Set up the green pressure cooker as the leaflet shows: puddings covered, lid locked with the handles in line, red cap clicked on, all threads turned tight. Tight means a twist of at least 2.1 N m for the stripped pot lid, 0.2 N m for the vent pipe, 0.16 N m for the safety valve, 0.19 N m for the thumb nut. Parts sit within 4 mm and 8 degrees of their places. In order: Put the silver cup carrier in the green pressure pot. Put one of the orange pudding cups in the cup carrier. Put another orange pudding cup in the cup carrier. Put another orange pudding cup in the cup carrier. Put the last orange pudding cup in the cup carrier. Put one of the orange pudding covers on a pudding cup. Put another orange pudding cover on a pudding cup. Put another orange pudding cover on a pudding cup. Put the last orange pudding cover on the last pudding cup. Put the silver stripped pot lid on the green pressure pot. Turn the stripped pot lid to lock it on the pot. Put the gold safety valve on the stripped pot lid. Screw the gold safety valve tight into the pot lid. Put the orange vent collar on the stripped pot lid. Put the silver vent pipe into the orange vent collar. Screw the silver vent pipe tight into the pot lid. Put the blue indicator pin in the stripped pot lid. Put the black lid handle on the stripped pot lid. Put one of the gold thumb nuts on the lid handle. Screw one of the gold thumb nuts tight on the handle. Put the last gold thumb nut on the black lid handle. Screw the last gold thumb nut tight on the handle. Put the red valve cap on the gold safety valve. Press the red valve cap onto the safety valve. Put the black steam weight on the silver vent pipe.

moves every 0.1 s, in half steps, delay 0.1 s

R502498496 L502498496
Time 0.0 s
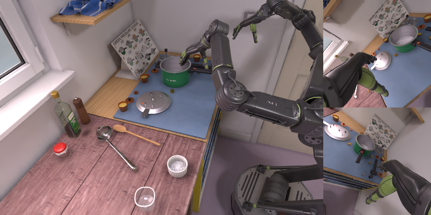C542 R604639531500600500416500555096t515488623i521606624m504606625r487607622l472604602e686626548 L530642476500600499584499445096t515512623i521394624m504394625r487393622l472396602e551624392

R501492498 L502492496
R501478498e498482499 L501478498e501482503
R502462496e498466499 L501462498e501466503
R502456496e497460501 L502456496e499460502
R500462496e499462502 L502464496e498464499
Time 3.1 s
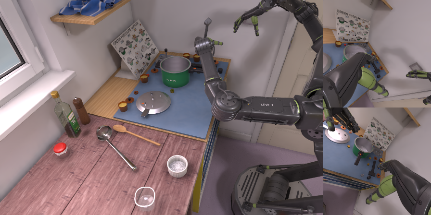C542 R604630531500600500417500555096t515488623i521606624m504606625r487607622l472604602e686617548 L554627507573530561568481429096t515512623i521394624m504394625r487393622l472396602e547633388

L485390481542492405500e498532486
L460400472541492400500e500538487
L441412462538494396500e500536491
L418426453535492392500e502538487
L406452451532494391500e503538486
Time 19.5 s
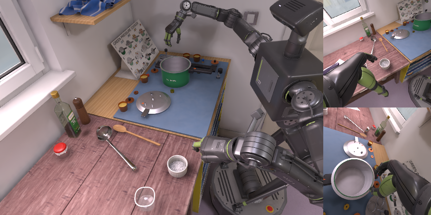C542 R506657570500600499412499452043t515518624i524575625m506577625r490540566l479539559e597629576 L533650352516594530589500455096t515512623i523394624m506394625r490460566l479461560e606648312

R465544612502560501500t500499500i500502500m500500501r500500501l500501500
R468542609502560501500m500501500r500501500e481490493
R470538601502556501500i500502500l500500501
R472532593504550502500
R475534579504544502500
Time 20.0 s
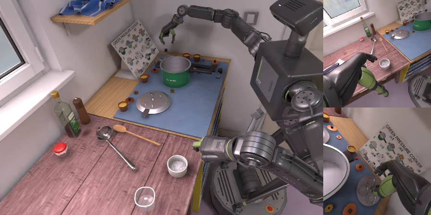C542 R498668598500600499400500501044t515518624i524577625m506577625r490541566l479539559e593628575 L533650352516594530589500455096t515512623i523394624m506394625r490460566l479461560e607647312

R478534567502538501500r500499500
R483536552502530501500
R489536532502520501500
R494526517502510501500
R497510505
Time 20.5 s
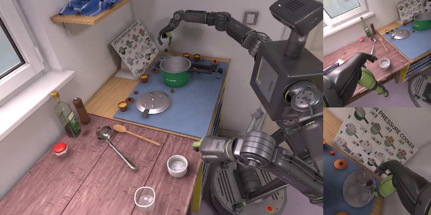C542 R493679616499600500406500534045t515517624i524577625m506577625r490540566l478539560e582629570 L533650352516594530589500455096t515512623i523394624m506394625r490460566l479461560e607647312

hold
R502496496
hold
R505508498
R507524499
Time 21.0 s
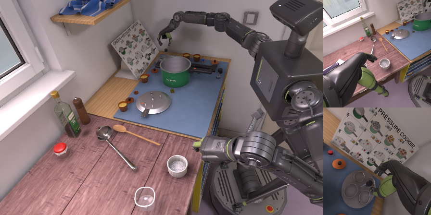C542 R492680616499600500406499534045t515517624i524577625m506577625r490540566l478539560e581630570 L533650352516594530589500455096t515512623i523394624m506394625r490460566l479461560e607647312

R507534499498498499500
R504536497
R501532498
R501526498
R503514499
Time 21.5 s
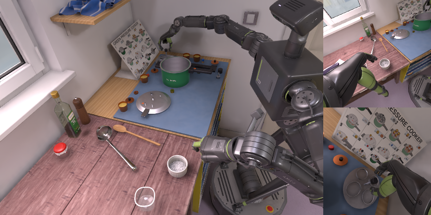C542 R493690616500600500406500533045t515517624i524577625m506577625r490540566l478539560e581633570 L533650352516594530589500455096t515512623i523394624m506394625r490460566l479461560e607647312

R504504497
hold
hold
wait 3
R501494498
hold
